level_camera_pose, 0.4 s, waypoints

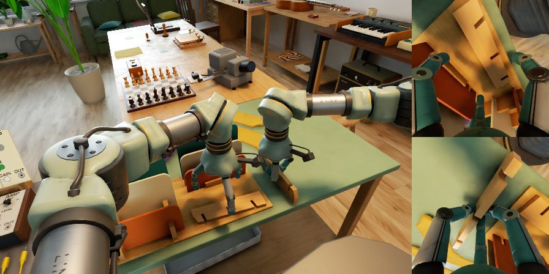R 162 545 503, 6 100 2, -94 6 -34, 8, tips 0 -18 146, 8 5 144, -8 5 144. L 2 511 426, 0 100 0, 29 0 -96, 123, tips 0 70 147, 60 -35 147, -60 -35 147. Base. Camera 574, -5 61 79, 100 8 0
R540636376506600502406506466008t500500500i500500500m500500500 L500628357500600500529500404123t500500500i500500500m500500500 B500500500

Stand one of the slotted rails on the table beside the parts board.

R540638376506600502406506466000t500513494i501492498m499492498 L502628355500600500527500404093t500489500i483510500m516509500
